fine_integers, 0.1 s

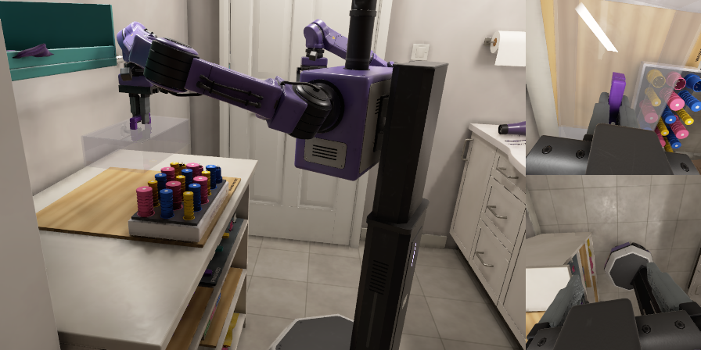R 354 -372 1062, 0 0 -100, -83 -55 0, 94. L 560 281 1024, 0 0 -100, -94 -35 0, 16. Camera -314 1008 1266, 50 -79 -34, -84 -55 4
35365,-37166,106210,27664,-14883,-24,9400,56011,28133,102436,-25807,17869,-33,1569

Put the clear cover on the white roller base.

35287,-37179,106223,27669,-14889,-9,9400,51538,27885,104118,-27324,15460,-32,578
